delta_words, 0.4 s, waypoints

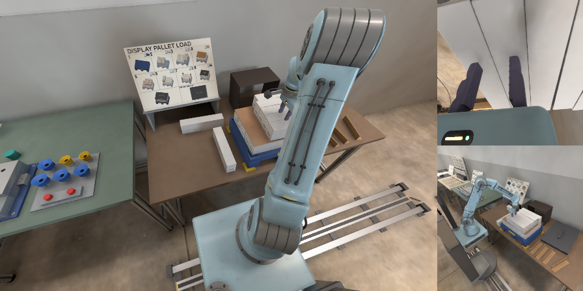R 280 495 563, -7 100 -1, -29 -1 96, 39. Base. Camera 771, 0 80 60, 100 0 0

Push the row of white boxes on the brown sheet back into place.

R left 78 down 6 near 28 tipaway 1 tipright 4 B500499500
